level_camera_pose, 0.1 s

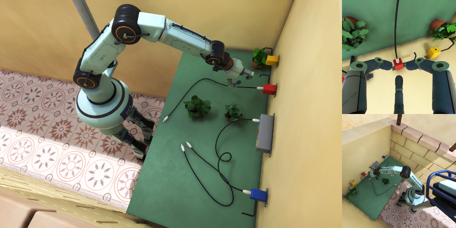R 231 824 617, 58 81 6, 66 -52 54, 33, tips 0 -24 133, 21 12 132, -21 12 133. Base. Camera 1043, -13 87 48, 99 15 0
R558706404558581506566448554033t500500500i500500500m500500500 B500500500

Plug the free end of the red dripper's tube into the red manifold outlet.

R545705405551586505575452546033m499500500
